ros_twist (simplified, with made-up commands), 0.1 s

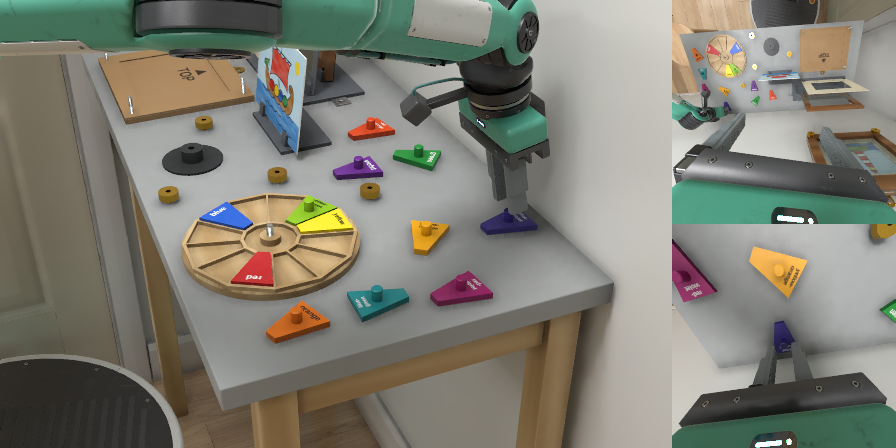R 719 -225 842, 18 5 -98, -25 97 1, 23. L 516 87 1308, 0 0 -100, 0 100 0, 110. Camera 425 -1093 1383, 9 84 -54, 99 -13 -2

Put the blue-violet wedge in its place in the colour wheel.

right_twist: {linear: {x: 0.000, y: -0.002, z: -0.039}, angular: {x: 0.00, y: 0.00, z: 0.00}}
right_gripper: {position: 0.023}
left_twist: {linear: {x: 0.003, y: 0.000, z: -0.001}, angular: {x: 0.00, y: 0.00, z: 0.00}}
left_gripper: {position: 0.110}
